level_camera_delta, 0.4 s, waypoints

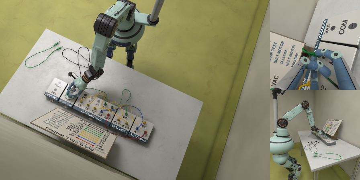R -274 1436 412, -71 48 -51, 33 87 37, 18, tips 0 28 99, 9 4 141, -12 2 142. Base. Camera 1531, 11 95 30, 99 -11 0

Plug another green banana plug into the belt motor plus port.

R500509500500501500485t500500500i489496494m508500497 B500500500
